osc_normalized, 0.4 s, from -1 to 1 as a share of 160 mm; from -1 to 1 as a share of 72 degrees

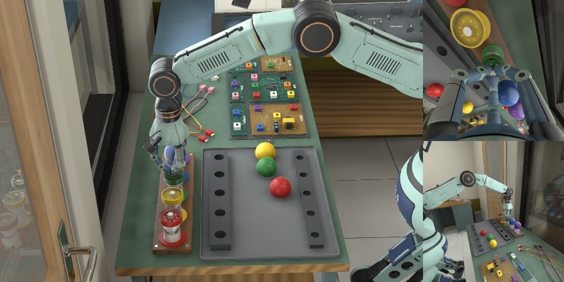R 632 -8 107, 0 0 -100, 53 -85 0, 8, tips 0 -13 146, 9 5 146, -11 6 146. Base. Camera 504 1289 1061, 2 -83 -56, -100 0 -3

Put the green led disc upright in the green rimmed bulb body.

[-0.001, 0.000, -0.066, 0.000, 0.000, 0.000, 1.00, 0.000, 0.000, 0.000, 0.000, 0.000, 0.000, 0.000, 0.000, 0.000, 0.000, 0.000, 0.000]
